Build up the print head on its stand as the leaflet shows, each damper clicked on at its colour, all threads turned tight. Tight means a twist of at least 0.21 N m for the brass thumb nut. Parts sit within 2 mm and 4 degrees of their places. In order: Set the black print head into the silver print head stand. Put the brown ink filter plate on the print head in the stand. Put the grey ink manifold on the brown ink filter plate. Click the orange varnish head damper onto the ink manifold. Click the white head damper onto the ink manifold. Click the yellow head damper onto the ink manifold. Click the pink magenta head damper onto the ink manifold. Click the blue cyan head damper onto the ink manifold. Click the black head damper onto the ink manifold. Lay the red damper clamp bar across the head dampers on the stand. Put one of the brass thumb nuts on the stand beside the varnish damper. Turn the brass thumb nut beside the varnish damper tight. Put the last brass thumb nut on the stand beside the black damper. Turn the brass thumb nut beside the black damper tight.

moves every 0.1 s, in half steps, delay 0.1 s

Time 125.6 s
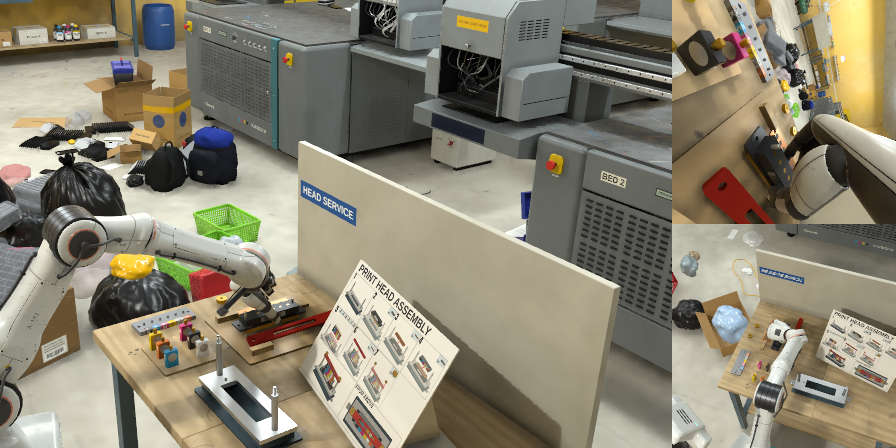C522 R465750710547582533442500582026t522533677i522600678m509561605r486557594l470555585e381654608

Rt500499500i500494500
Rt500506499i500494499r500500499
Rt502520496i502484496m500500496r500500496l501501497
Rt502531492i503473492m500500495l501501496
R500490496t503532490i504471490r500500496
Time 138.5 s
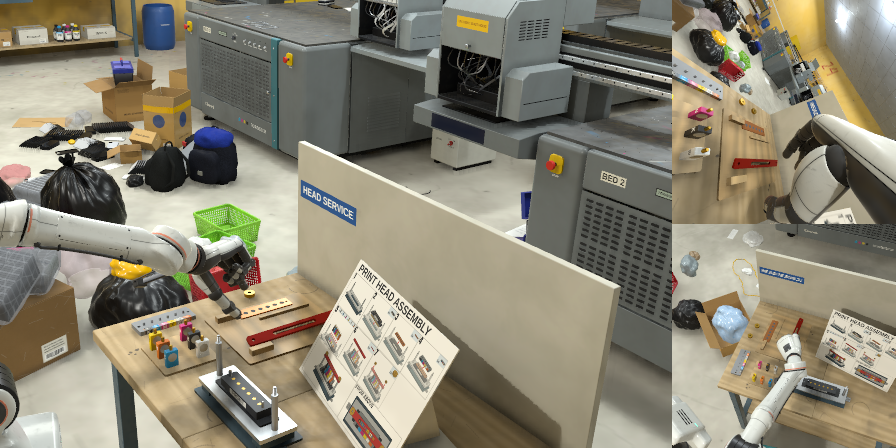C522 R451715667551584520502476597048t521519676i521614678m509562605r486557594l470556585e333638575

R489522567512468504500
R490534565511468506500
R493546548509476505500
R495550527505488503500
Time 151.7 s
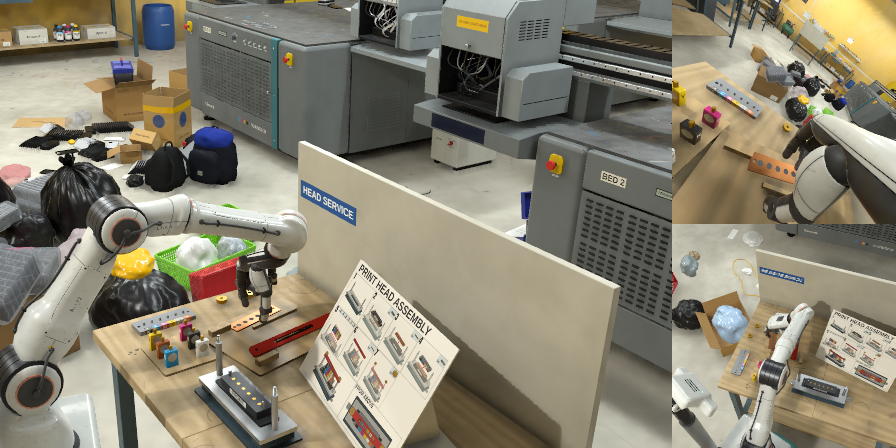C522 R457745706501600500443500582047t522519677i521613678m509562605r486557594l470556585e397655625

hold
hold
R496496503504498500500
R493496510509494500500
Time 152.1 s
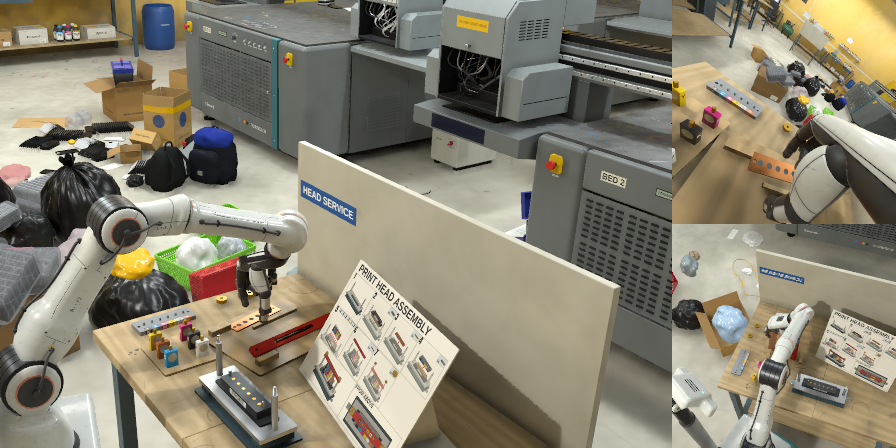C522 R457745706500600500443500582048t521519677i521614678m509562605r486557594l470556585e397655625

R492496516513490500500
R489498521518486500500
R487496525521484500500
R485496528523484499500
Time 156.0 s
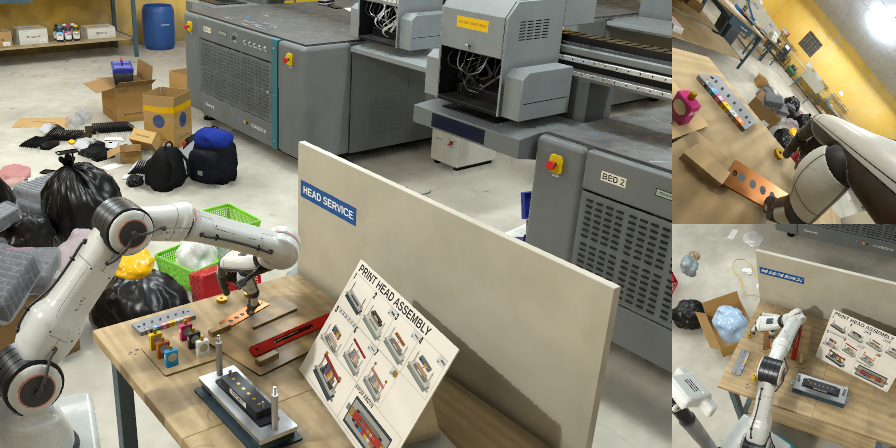C522 R444749726496596529426478564048t521519676i521614678m509562605r486557594l470556585e398658630

R490484506
R497474501
R499480497
R499492497
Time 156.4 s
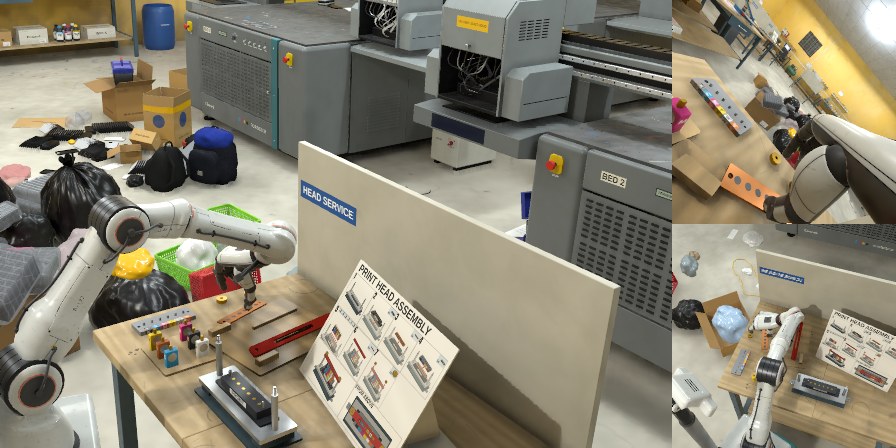C522 R442746727497595530426478564048t521519677i521614678m509562605r486557594l470556585e396657630

hold
hold
R501496498497498505500
R504494497491496509500
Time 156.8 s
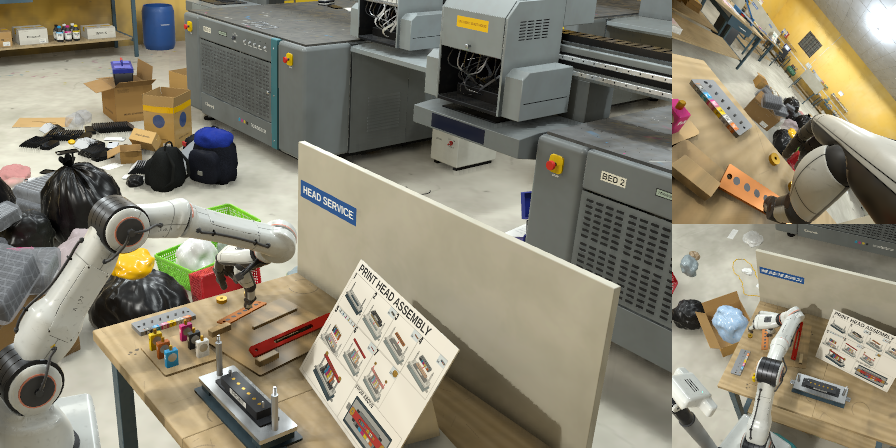C522 R442746727496595529426477563048t521519677i521614678m509562605r486557594l470556585e396657630

R506494497484494512500
R505492498484494514500
R505492498484496512500
R502492496489498508500
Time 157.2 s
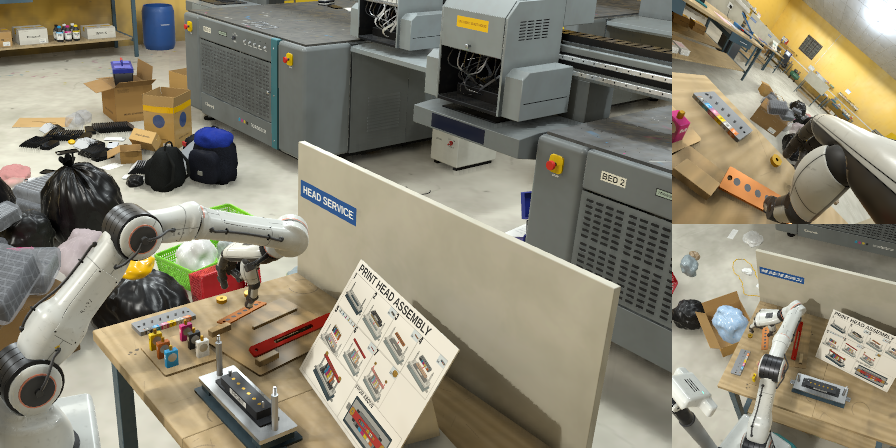C522 R443745727486597519426477563048t521519677i521614678m509562605r486557594l470556585e402663634

R499494497495498504500
R499494497
R499496497
hold
hold
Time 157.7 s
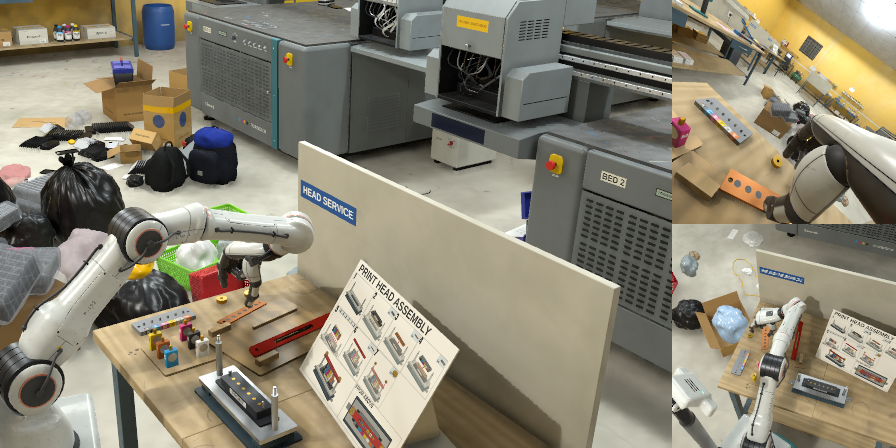C522 R443744726483597515426477563048t521519677i521614678m509562605r486557594l470556585e404666636

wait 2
R500500496498500495500t500503497i500493490
R501504494494498490500t501509489i502488480
R500504491488496484500t502512479i502488480
R501506489483494477500t501507485i501497491
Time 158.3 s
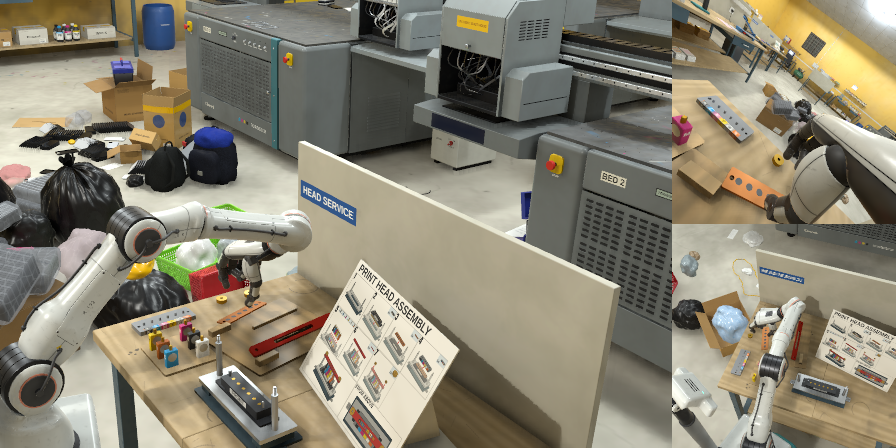C522 R443744726486598513425481563039t522523673i522605668m509562605r486557594l470556585e403665637

R499506488482494474500t500502491i500498497
R500510487483494477500t500503496i500498499
R502510488485494481500t501503497i501499499
R502510492488496484500
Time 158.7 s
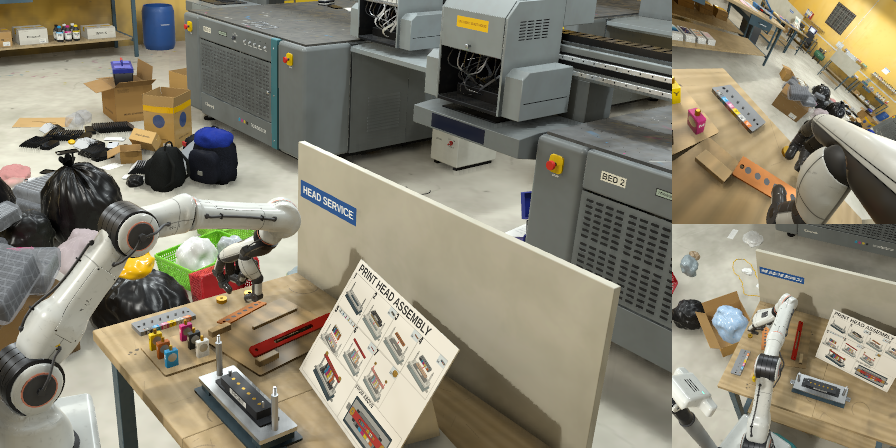C522 R445747723503600499421503561028t523531657i523600657m509562605r486557594l470556585e399663638

R500510496494498490500
R497510496
R499508497
R499506497500500500500
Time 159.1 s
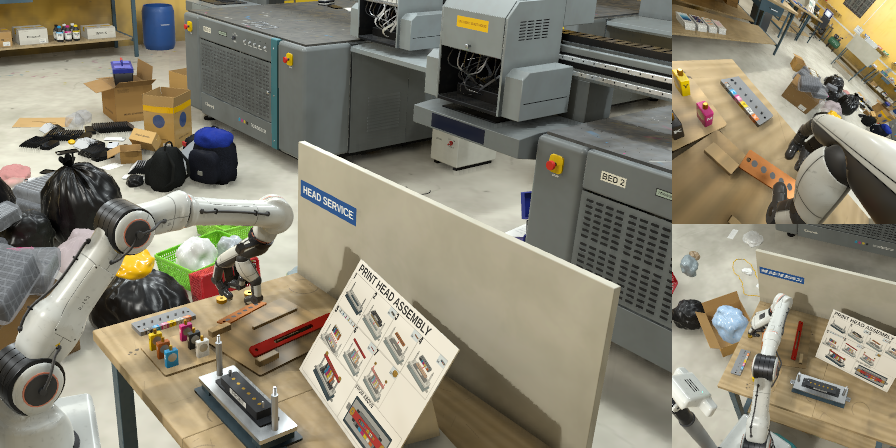C522 R446750722511599494420512559026t524534655i524600657m509562605r486557594l470556585e397662639

R499506497
R499506497
hold
hold
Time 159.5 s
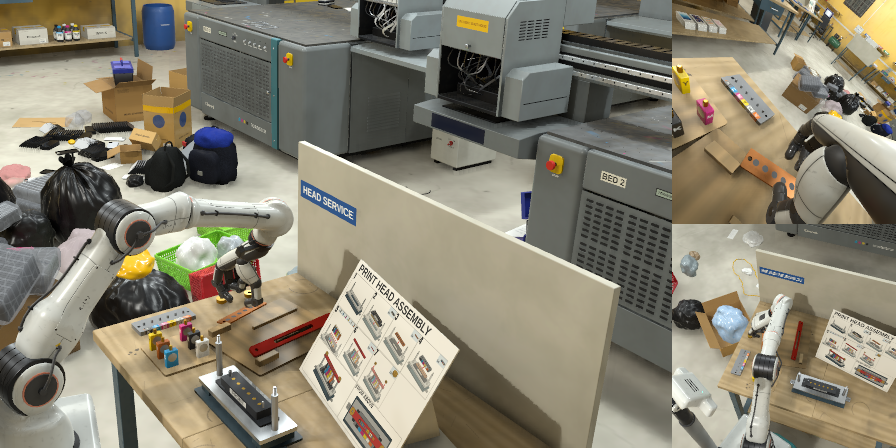C522 R446751722510599494420512559026t524534655i524600657m509562605r486557594l470556585e397662639

hold
hold
hold
R502510501496498498500
R504522505494496499500
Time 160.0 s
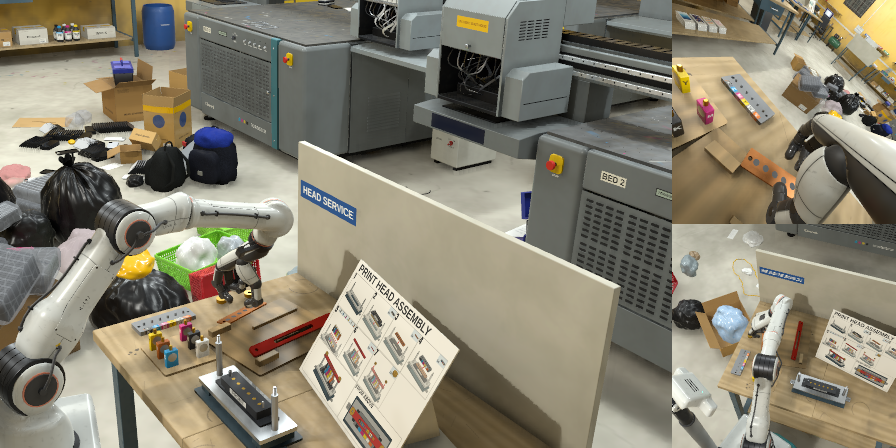C522 R446752722511599493420513559026t524534655i524600657m509562605r486557594l470556585e397662639

R504528505496498500500
R503524499
R499512497
hold
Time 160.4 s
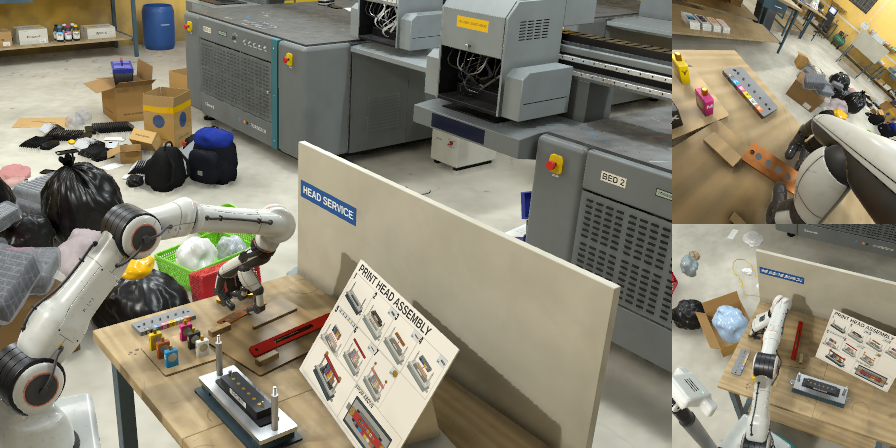C522 R447758722511599490419514557026t524534655i524600657m509562605r486557594l470556585e399666642

hold
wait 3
R498500499
hold
hold
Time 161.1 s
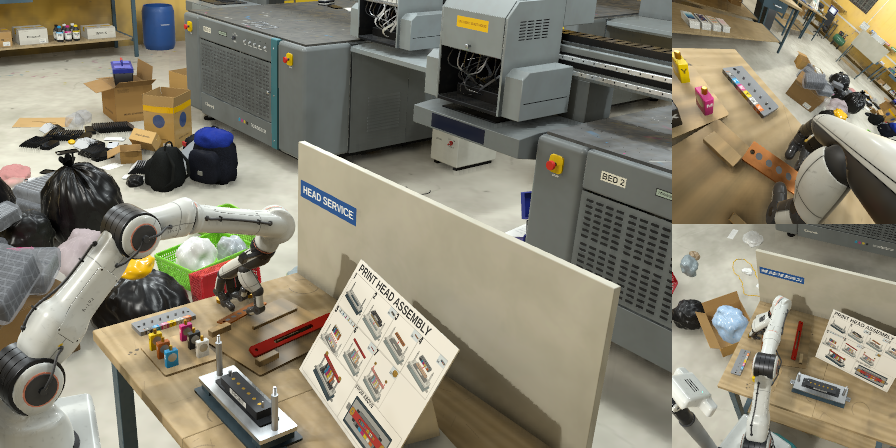C522 R447758723511599491419514557026t524534655i524600657m509562605r486557594l470556585e399666642

R499498497
R499500497
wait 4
R499500497
hold
R499500497
Ri499500500
hold
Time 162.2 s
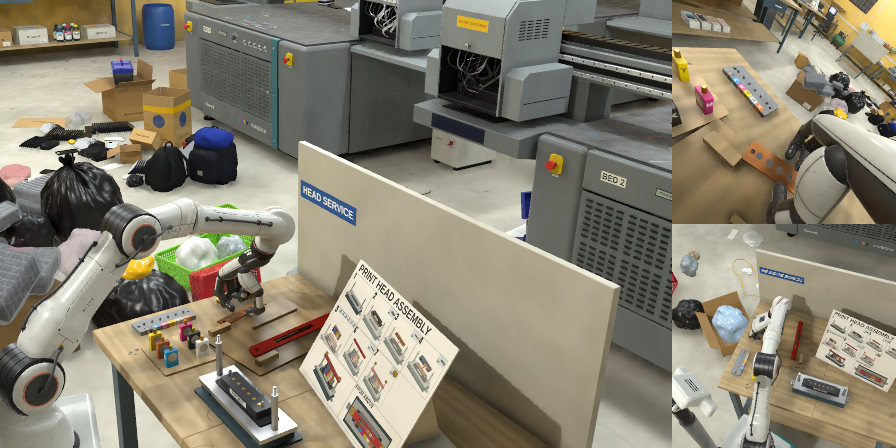C522 R447758723511599491419514557026t524534655i524600656m509562605r486557594l470556585e399666642

hold
Rt500503499i500495500
Rt501506499
Ri501495500
Rt500504500i500495500
Rt499497500i500495500
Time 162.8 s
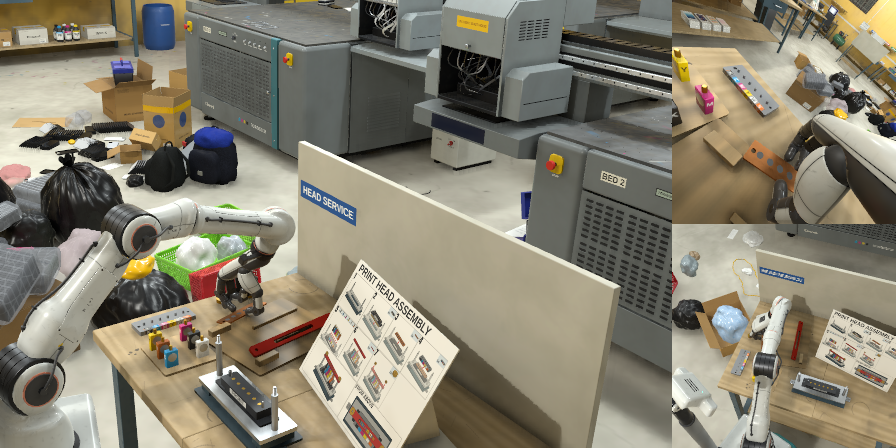C522 R447759723511599491419514557019t524538654i524595656m509562605r486557594l470556585e399666642

Rt499498500i500499500
R499500497t500501499i500498498m500500498r500500498l501500498
Rm500500495r500500496l501500496
Rt501505499i501496499r500500496
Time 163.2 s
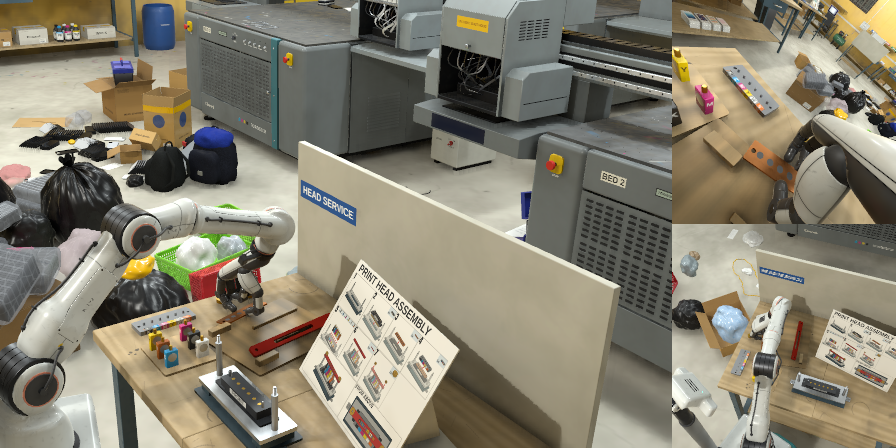C522 R447759723511599491419514557019t524537654i524593656m509562604r486557593l470556584e399666642

Rm500500495r500500496l500500496
R498500499m500500496r500501496l500501497
Rm500500496l500501497
Rr500501497l500501498
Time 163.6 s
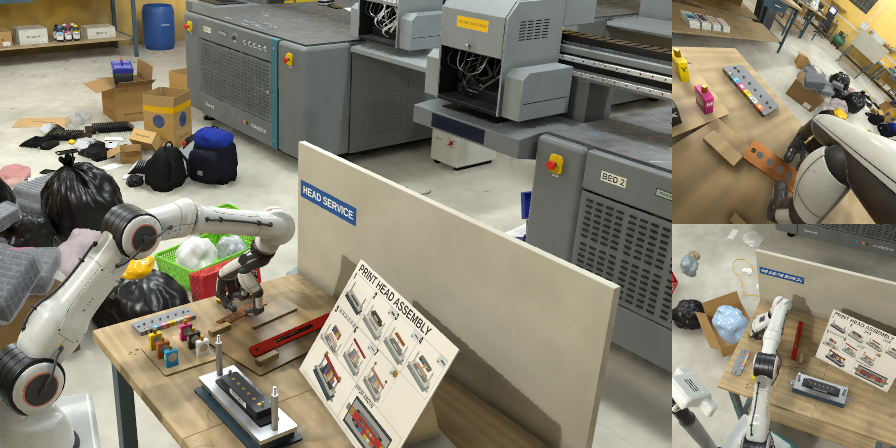C522 R447759723511599491419514557018t524537654i525592656m509562598r486557587l470556579e399666642

Rr500502498
hold
hold
R499490497
R499482497m500500501r500500501l501500501
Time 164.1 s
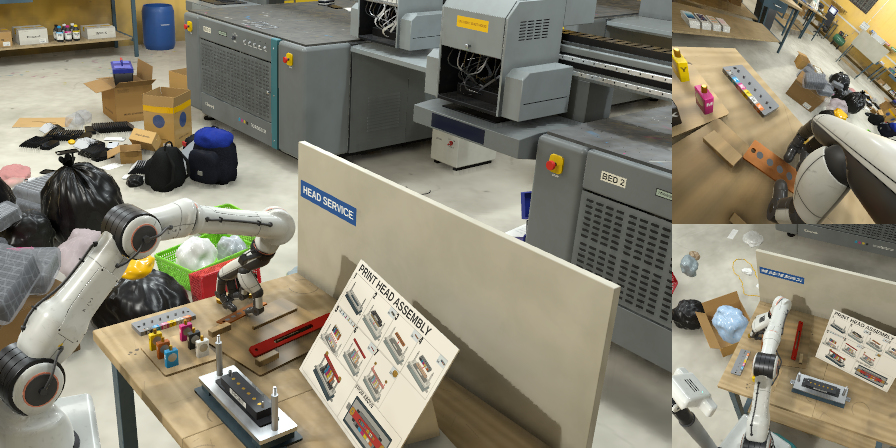C522 R447759723511599491419514557018t524538654i525592656m509562596r486559585l469557577e399666642

R499472493t500504499
R501466485500502500500t500505499i500495498
R504454463500508500500
R506446442500516500500t500506499i501494498m500501499r499500499l500500499
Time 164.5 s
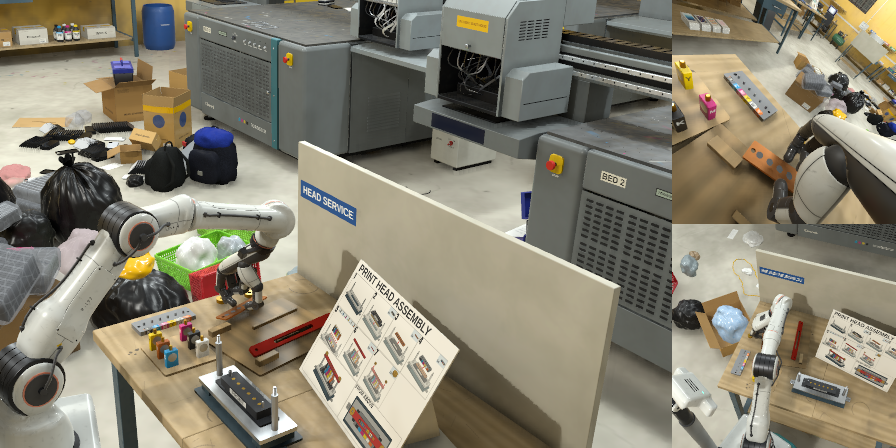C522 R447753720511599491420514558018t524538654i524593657m509562597r486559586l470557578e398664641

R509446432502526501500t500507498i501493498m500501498r499500498
R510454430501534503500i501492497m500501497l500501498
R511460433501536503500t500508497r500501498l500501498
R510464435502536501500t500509497i502491496m500500498r500501498l501501498
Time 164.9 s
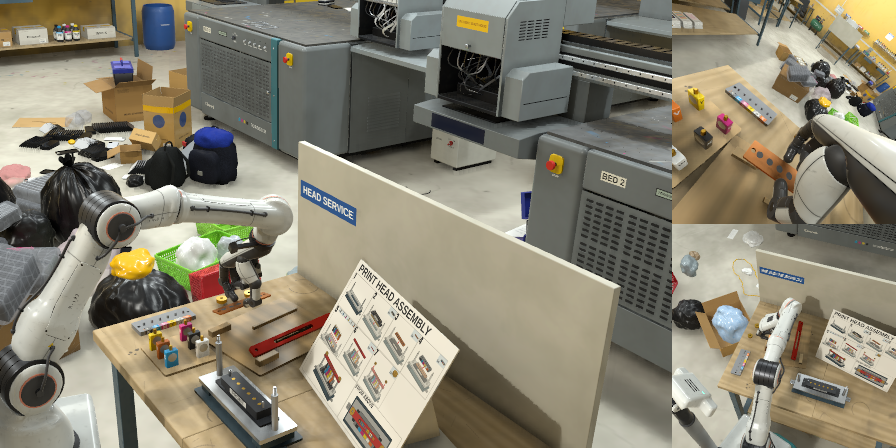C522 R449742706508599490434513574018t524539655i524592657m509563594r486559584l469558577e392654629

R509466437502536501500
R510466435502536501500t500510497i502489496m500500497r500501497l501501498
R508468434502534501500
R508468434502534501500
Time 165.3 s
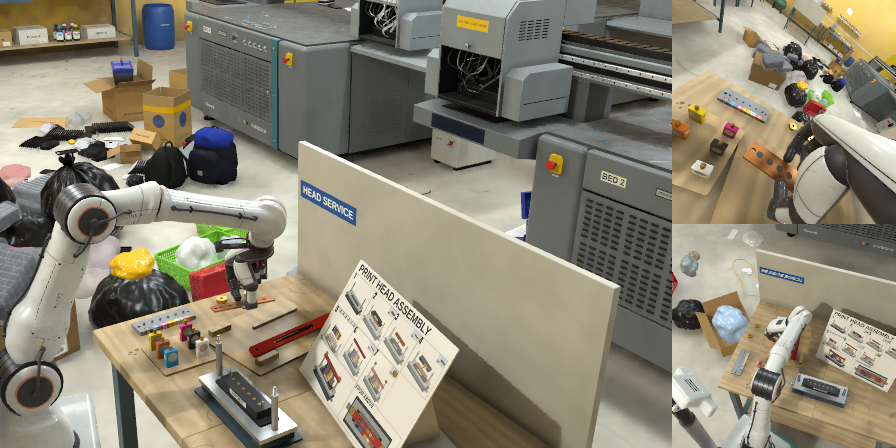C522 R451735692504599490457511590017t524539655i525593657m509563592r486560582l469559574e384646617

R508470434502536501500i502489495m500501498r500501498l500500499
R508472434502536501500
R508472434503534499500
R509472432501534498500
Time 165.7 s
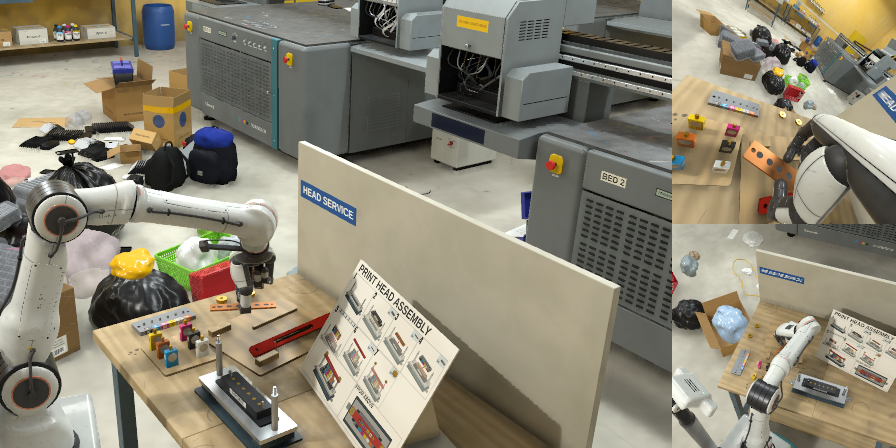C522 R453729678501600492484508598018t524539655i525592658m509564589r486561580l469559573e374641607

R509474432500536500500
R509476432500536500500
R510476430501536498500
R510478430501534498500
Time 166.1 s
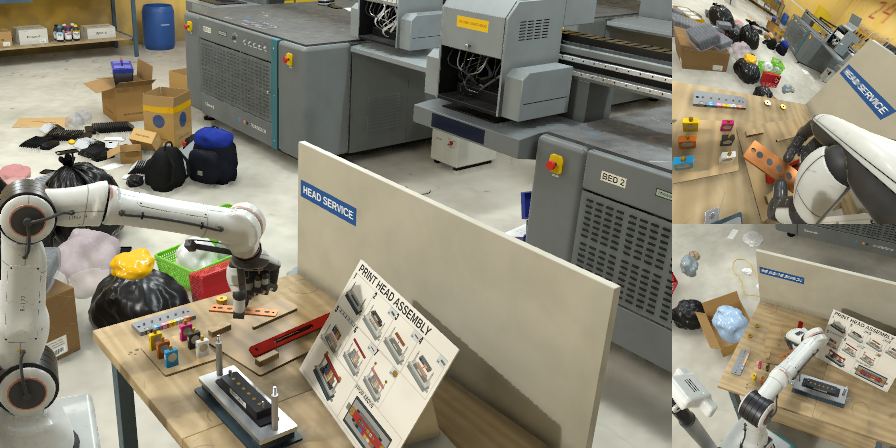C522 R455724663499600494512506599018t524539655i525592658m509564589r486561580l469559573e363639600

R510480430501534498500
R509482432501534498500
R507484431501534498500
R508486430499536497500
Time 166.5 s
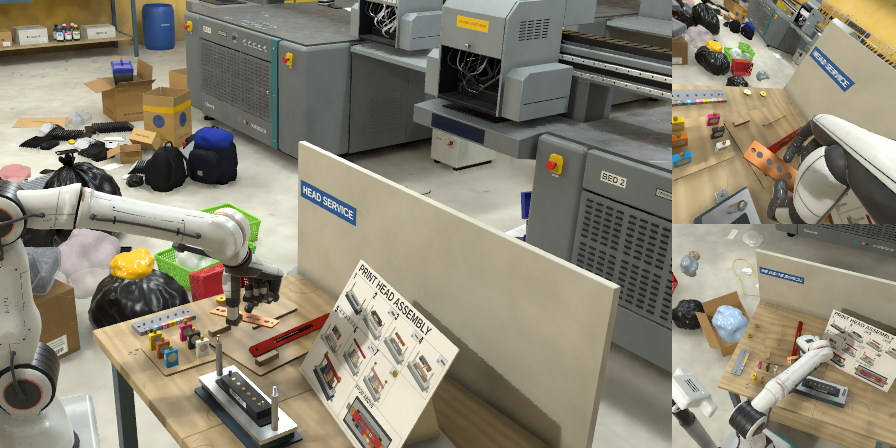C522 R457720648499600498538503592018t524539655i525592658m509564589r486561580l469559573e352638596

R510490430498536499500
R511492429498534499500
R509498428499534497500
R509504428499536497500
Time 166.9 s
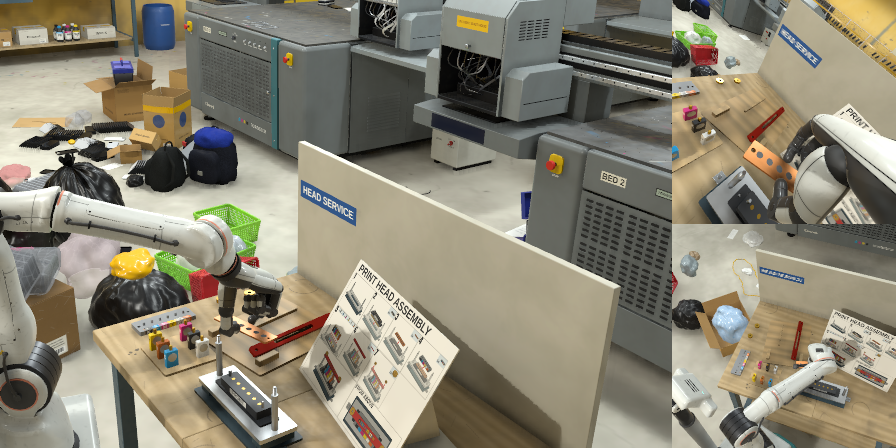C522 R459718632499600499562501578018t524539655i525592658m509564589r486561580l469559573e343639595

R510522426499534497500
R511542424499528497500
R509560446498518499500
R503570472496510498500
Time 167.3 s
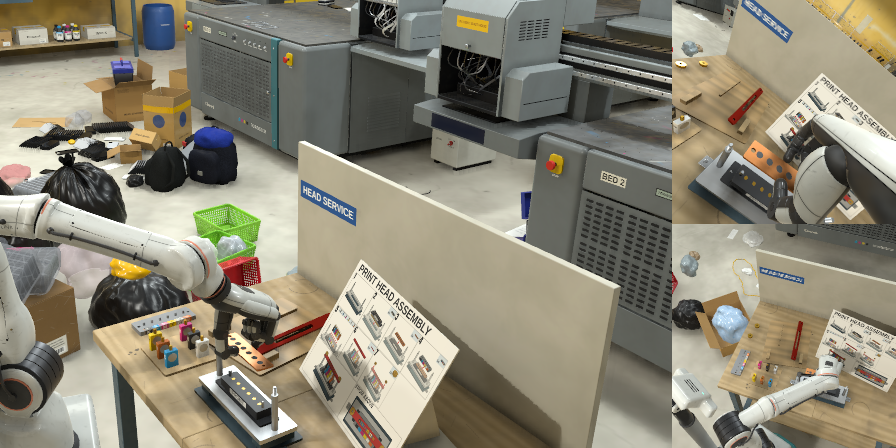C522 R462725616501600501579499562018t524539655i525592658m509564589r486561580l469559573e337640597

R500562491
R499544497
R500522500
hold
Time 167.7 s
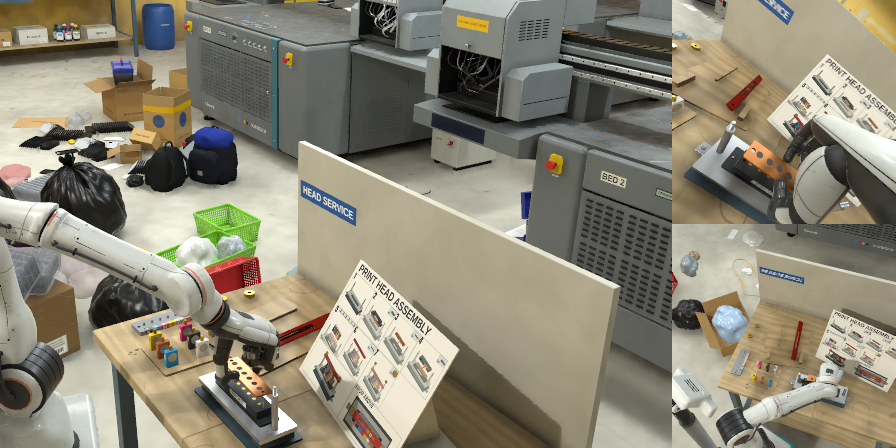C522 R462737614501600500580499559018t524539655i525592658m509564589r486561580l469559573e340639597

R498498499500500500500
hold
hold
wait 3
R502500501
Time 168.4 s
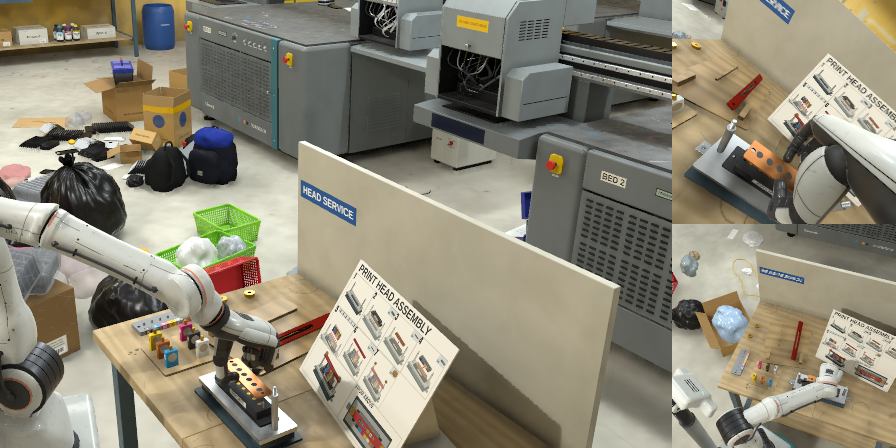C522 R462737614501600500580499559018t524539655i525592658m509564589r486561580l469559573e340639597

hold
hold
R500500500
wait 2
R496504498502498496500
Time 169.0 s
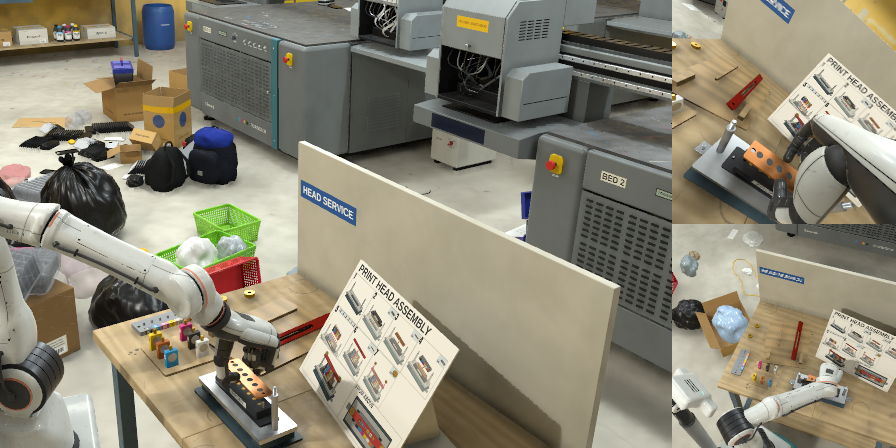C522 R462737615501600500580499559018t524539655i525592658m509564589r486561580l469559573e341639597

R495510497503498495500
R495512497506498494500
R496512500506498494500
R496512498
